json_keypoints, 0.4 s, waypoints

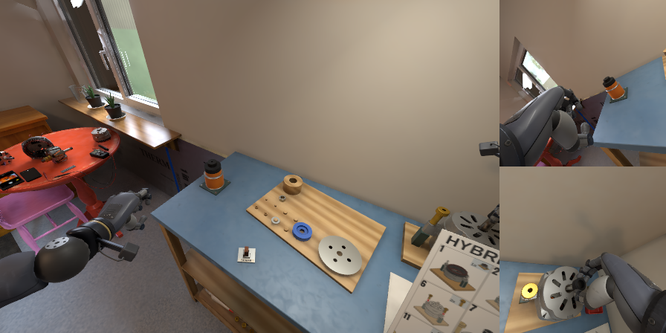R 392 -662 224, 1 0 -100, 33 -94 0, 19, tips 15 29 124, 24 64 125, 6 63 125, -10 43 56, -22 42 51. L 539 242 177, 56 -12 -82, -80 18 -57, 16, tips 17 -25 106, 17 -68 108, 6 -44 74, -10 -40 66, -22 -39 60. Base. Camera 137 -9 618, 79 -8 -60, -10 -99 0
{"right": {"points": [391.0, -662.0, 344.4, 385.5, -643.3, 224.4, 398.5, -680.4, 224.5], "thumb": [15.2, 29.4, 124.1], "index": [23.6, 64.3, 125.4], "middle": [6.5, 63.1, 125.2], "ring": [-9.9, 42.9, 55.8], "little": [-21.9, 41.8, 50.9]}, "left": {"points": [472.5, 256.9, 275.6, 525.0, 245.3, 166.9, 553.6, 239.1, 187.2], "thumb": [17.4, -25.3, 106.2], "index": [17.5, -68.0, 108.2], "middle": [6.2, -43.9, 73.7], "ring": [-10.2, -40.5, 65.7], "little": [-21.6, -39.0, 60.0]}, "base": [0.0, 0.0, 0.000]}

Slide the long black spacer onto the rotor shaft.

{"right": {"points": [391.9, -661.9, 333.5, 387.8, -650.4, 213.5, 396.1, -673.4, 213.5], "thumb": [16.0, 41.6, 121.3], "index": [22.8, 58.4, 124.2], "middle": [5.5, 56.2, 122.2], "ring": [-10.0, 43.2, 55.5], "little": [-21.5, 41.9, 51.0]}, "left": {"points": [471.9, 257.8, 275.7, 524.4, 246.2, 166.9, 553.1, 240.0, 187.3], "thumb": [17.3, -25.2, 107.0], "middle": [6.2, -43.7, 73.0], "ring": [-10.3, -40.4, 65.8], "little": [-21.3, -39.1, 60.0]}, "base": [-0.1, 0.0, -0.001]}
